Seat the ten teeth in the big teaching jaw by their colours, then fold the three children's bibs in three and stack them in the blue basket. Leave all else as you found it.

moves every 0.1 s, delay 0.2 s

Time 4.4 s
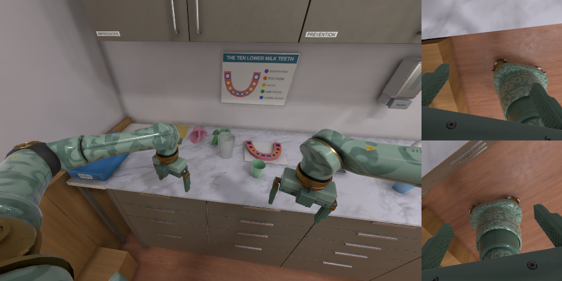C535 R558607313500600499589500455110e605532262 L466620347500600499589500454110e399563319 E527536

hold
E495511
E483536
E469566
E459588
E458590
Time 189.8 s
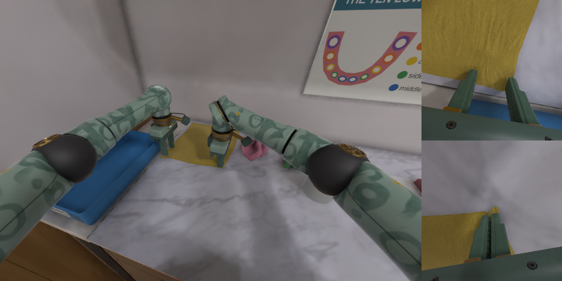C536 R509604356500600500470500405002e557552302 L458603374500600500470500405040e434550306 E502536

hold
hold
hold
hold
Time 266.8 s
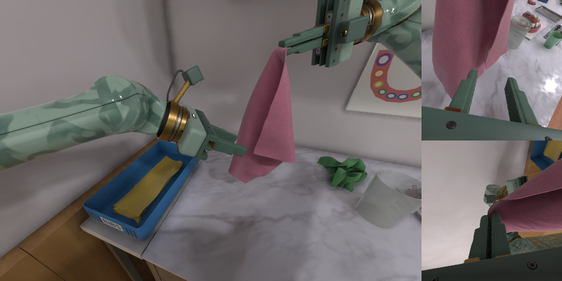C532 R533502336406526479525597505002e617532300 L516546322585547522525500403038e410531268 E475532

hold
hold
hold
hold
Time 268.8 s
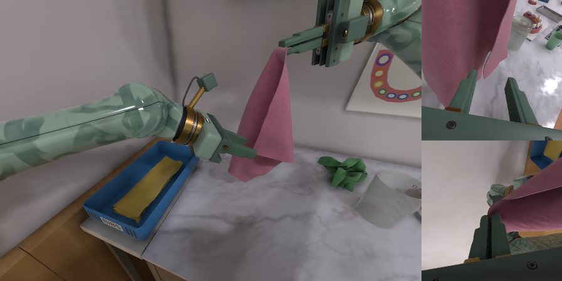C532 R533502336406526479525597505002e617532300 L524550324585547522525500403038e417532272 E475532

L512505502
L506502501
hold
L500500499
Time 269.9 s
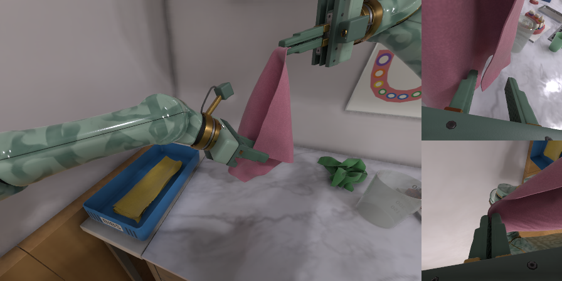C532 R533502336406526479525597505002e617532300 L529553325585547522525500403038e421533273 E475532

L500499499500500500496
hold
L500499500500500500496
hold
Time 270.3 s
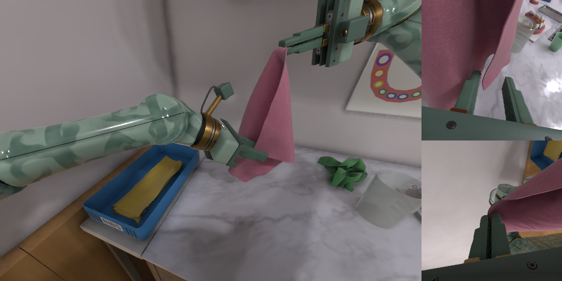C532 R533502336406526479525597505002e617532300 L529553325585547522525500403031e421533273 E475532

L500500499500500500496
hold
L500500499500500500496
hold
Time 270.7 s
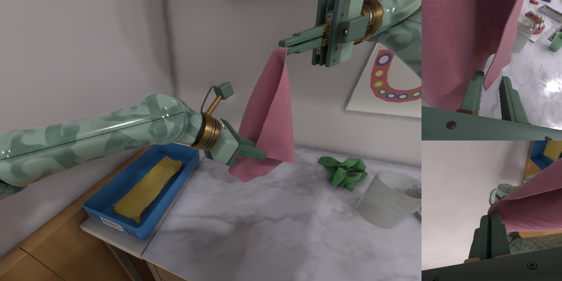C532 R533502336406526479525597505002e617532300 L529553325585547522525500403023e421533273 E475532

L500499500500500500496
hold
L500499499500500500496
hold
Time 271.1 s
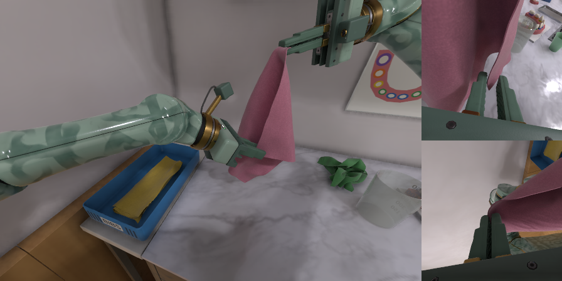C532 R533502336406526479525597505002e617532300 L529553325585547522525500403015e421533273 E475532

L500499499500500500497
hold
L500500499500500500497
hold
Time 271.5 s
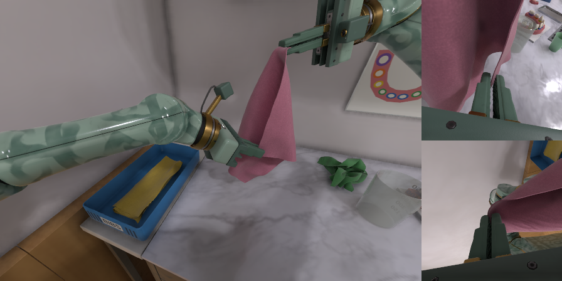C532 R533502336406526479525597505002e617532300 L529553325585547522525500403006e421533273 E475532

hold
L500499500
hold
L501499499500500500505
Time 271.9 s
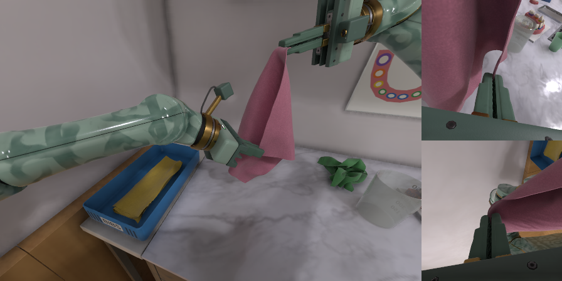C532 R533502336406526479525597505002e617532300 L529553325585547522525500403002e421533273 E475532

hold
hold
hold
hold
hold
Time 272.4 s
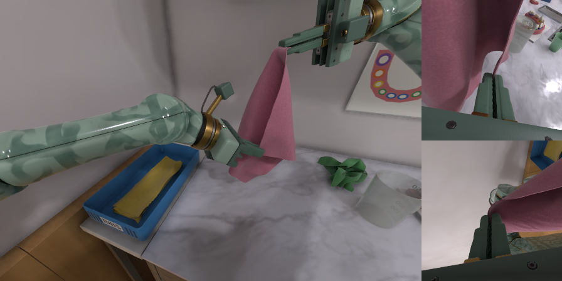C532 R533502336406526479525597505002e617532300 L529553325585547522525500403002e421533273 E475532

hold
R497500502500502500500 L496497500501498503500
R495501505500505499500 L493495500502495506500
R492502507500508499500 L490492500503492510500
R491503509500511499500 L487490500503491512500
R490504510500512499500e502502498 L485488500503490513500e506450483
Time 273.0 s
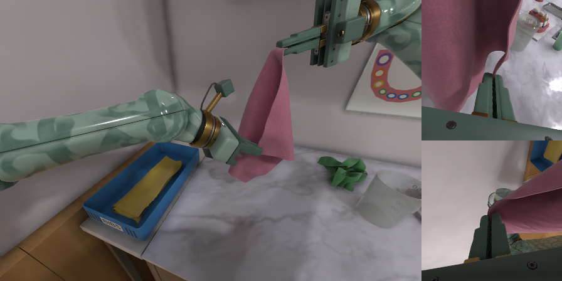C532 R531503338405527483526596504002e617532300 L527552325581552527530503405002e421524271 E475532

R490503511500512498500e501499498 L485488500504489513500
R490503511500511498500 L485488500504489513500
R490503510500511499500 L486489499503490513500
R490504511500512499500 L485489500503490513500
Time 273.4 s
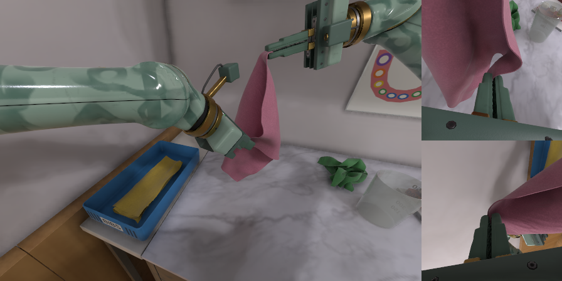C532 R527504342404528497528596499002e618532299 L521548326567562540541513410002e423508266 E475532

R490503511500512499500 L484488500504489514500
R490503510500511498500 L485487499504489514500
R491503510500511498500 L485488499504489513500e517478484
R491503511500511499500 L484488500504489513500e514485488
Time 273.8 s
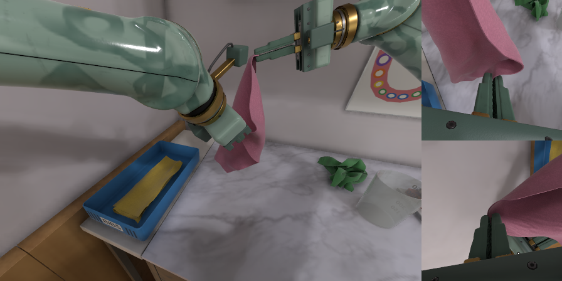C532 R522506348406531515530595494002e617531300 L514543326544572553551528419002e431491255 E475532

R490503511500512499500 L484488499503490513500e513489491
R490503510500512499500 L485486499503490513500e513491492
R491503510500511498500 L485486499504489513500e514492493
R491504510499511498500 L484486499504489513500e514493495
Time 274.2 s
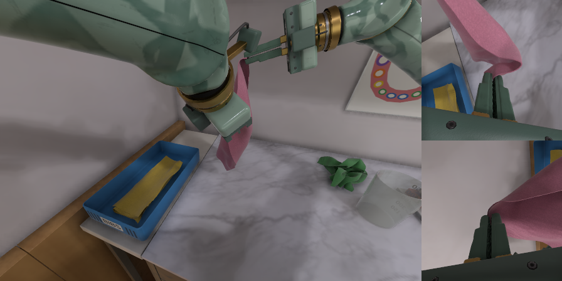C532 R518508352411533531531594488002e616530301 L507538326522575562556542429002e437485251 E475532

R490504511499511499500 L484487498504489513500e514494495
R486503511500511499500 L484486498504490513500e514495496
R482504512500510498500 L485486498503490513500e515496497
R478503512500508498500 L484486498503489513500e516497498
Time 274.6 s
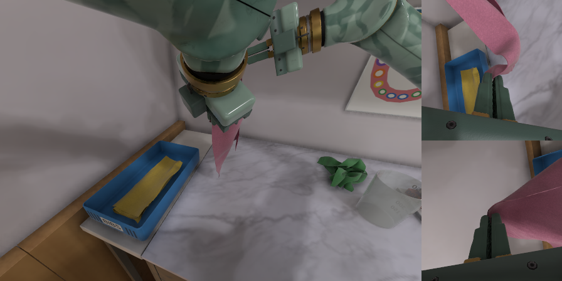C532 R514510357417535544530594482002e613526303 L500532325497573568557557441002e442483249 E475532

R476503511499505498500 L484486498504489513500e516498498
R475502509 L484485498504489513500e515499499
R475501508500500499500 L484485498504489513500e515500500
R475501507500499499500 L485485497504490513500e515501500
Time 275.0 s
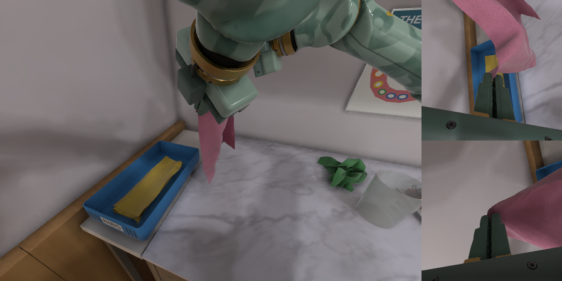C532 R505511362423538551531593479002e607522307 L494527325476568569554569451002e447482248 E475532

R474500506500498499500 L485485497503490514500e515501500
R473500506500497499500 L484485497503489513500e515502500
R474500505500496499500 L483485497504489513500e514502501
R474500505499495499500 L480486497503489513500e510503502
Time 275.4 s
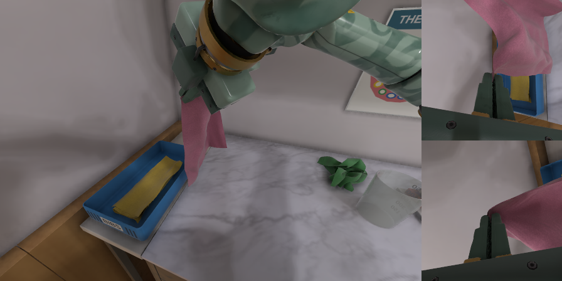C532 R493512366423539550533592479002e596517314 L487520324450556566544582464002e454482248 E475532

R474499505500495500500 L475486498503488512500e505502502
R473500505500496500500 L467489499502487509500e495504505
R473500505500496499500 L461492500501487506500e486504507
R473500505500496499500 L458496501500488503500e482503505
